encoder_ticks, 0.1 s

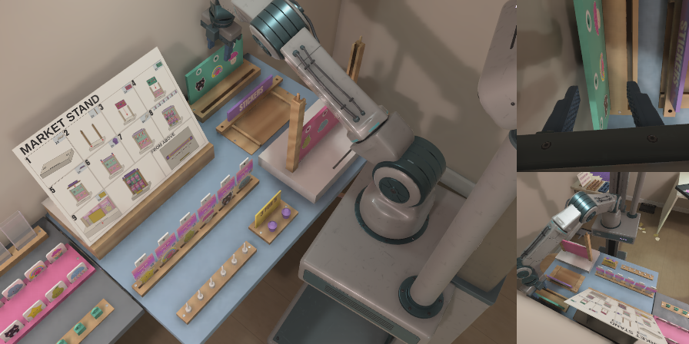R joints 5 60 -31 65 35 55 58, 708 -229 165, 15 -2 -99, -98 12 -15, 52. Torso joints 579. Base. Camera -18 664 1218, 31 -47 -83, -83 -56 1
2100,2729,1693,2788,2451,2679,2705,52,579,0,0,2048

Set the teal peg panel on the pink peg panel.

2097,2752,1684,2783,2474,2669,2695,52,579,0,0,2048
